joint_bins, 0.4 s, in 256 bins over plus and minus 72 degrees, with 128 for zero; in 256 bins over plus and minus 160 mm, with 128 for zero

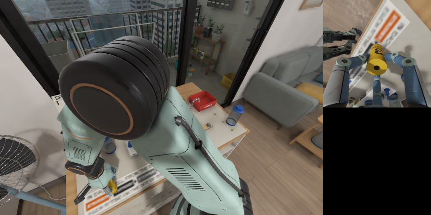R joints -37 25 124 -7 27 47, 313 244 106, 0 0 -100, 100 -7 0, 37, tips 0 -27 146, 23 13 146, -22 13 146. Torso joints 305. Base. Camera 35 161 749, 56 -43 -71, -61 -79 0

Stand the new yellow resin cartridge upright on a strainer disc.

138 112 131 132 140 117 38 128 132 126 125 125 127 131 126 126 128 128 128 128
